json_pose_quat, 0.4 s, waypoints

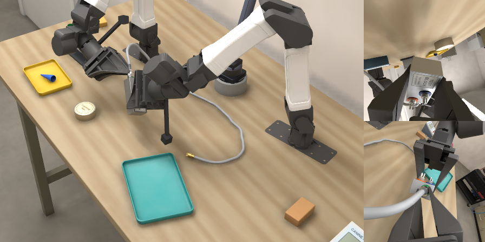R 291 -139 143, 12 94 -33, 70 16 70, 16. L 333 -66 77, 2 -86 -51, 87 -24 43, 45. Camera 1099 814 1013, -56 -52 -65, -68 73 1
{"right": {"position": [0.291, -0.139, 0.143], "rotation": [0.175, -0.340, -0.740, -0.553], "gripper": 0.016}, "left": {"position": [0.333, -0.066, 0.077], "rotation": [0.431, 0.748, 0.442, -0.244], "gripper": 0.045}}

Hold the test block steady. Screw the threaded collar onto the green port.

{"right": {"rotation": [0.182, -0.363, -0.722, -0.561], "gripper": 0.014}, "left": {"position": [0.332, -0.066, 0.077], "rotation": [0.431, 0.748, 0.441, -0.244], "gripper": 0.035}}
